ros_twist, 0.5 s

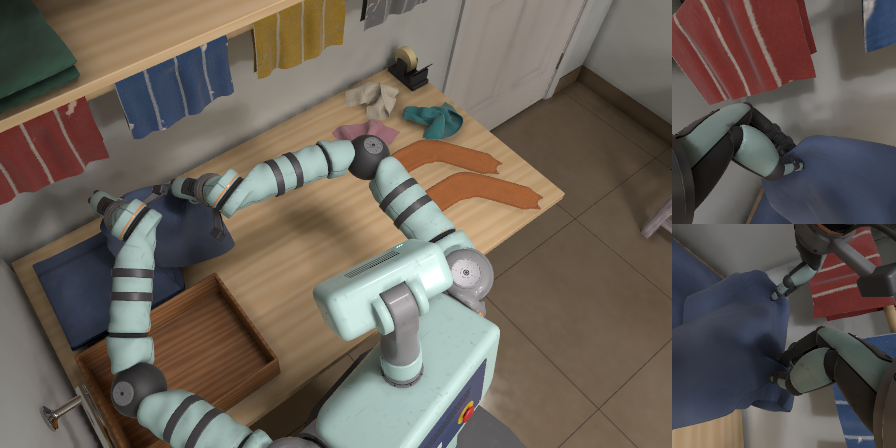R 646 -29 1092, 40 -30 -87, 86 46 23, 3, tips 13 34 103, 18 49 106, 4 49 105. L 740 94 1093, 41 -29 -86, -88 -38 -29, 4, tips 12 -19 104, 17 -35 103, 4 -37 105. Base. Camera -52 317 2052, 36 -43 -83, -75 -66 2

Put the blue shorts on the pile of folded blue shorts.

right_twist: {linear: {x: -0.002, y: -0.003, z: 0.001}, angular: {x: 0.00, y: 0.00, z: 0.00}}
right_gripper: {position: 0.000}
right_thumb: {thumb_x: 0.000, thumb_y: 0.000, thumb_z: 0.000}
right_index: {index_x: 0.000, index_y: 0.000, index_z: 0.000}
right_middle: {middle_x: 0.000, middle_y: 0.000, middle_z: 0.000}
left_twist: {linear: {x: -0.002, y: -0.003, z: 0.002}, angular: {x: 0.00, y: 0.00, z: 0.00}}
left_gripper: {position: 0.000}
left_thumb: {thumb_x: 0.000, thumb_y: 0.000, thumb_z: 0.000}
left_index: {index_x: 0.000, index_y: 0.000, index_z: 0.000}
left_middle: {middle_x: 0.000, middle_y: 0.000, middle_z: 0.000}
cmd_vel: {linear: {x: 0.013, y: 0.012}, angular: {z: 0.100}}
